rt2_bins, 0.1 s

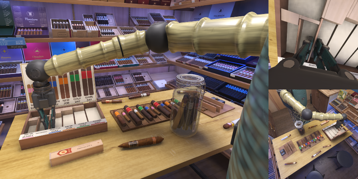R 860 98 794, 0 0 -100, -31 -95 0, 14. Base. Camera 156 228 1189, 70 -62 -36, -66 -76 1

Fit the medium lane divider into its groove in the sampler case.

0 126 124 137 128 128 128 223 128 128 128
